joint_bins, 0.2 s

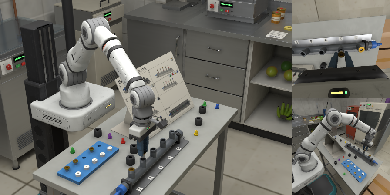R joints 26 40 78 0 62 -26, 626 -273 120, 0 0 -100, 1 -100 0, 22. Torso joints 495. Camera 1303 -1326 987, -47 75 -46, 85 53 -1

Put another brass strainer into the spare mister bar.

128 128 130 128 126 128 37 128
